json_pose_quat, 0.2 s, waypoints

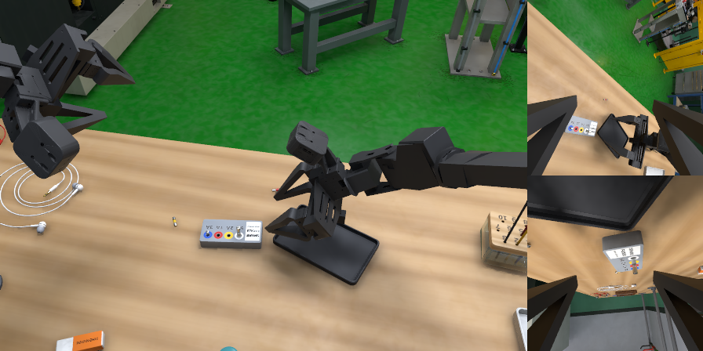R 410 -80 64, 4 80 -60, -100 8 4, 66. L 401 128 267, 65 -44 -61, 20 -68 71, 66. Camera -37 -131 595, 70 11 -71, 13 -99 -2
{"right": {"position": [0.410, -0.080, 0.064], "rotation": [0.316, -0.600, 0.665, 0.313], "gripper": 0.066}, "left": {"position": [0.401, 0.128, 0.267], "rotation": [0.330, 0.869, 0.226, 0.290], "gripper": 0.066}}

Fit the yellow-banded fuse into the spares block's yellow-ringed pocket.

{"right": {"position": [0.403, -0.060, 0.042], "rotation": [0.305, -0.625, 0.646, 0.315]}}
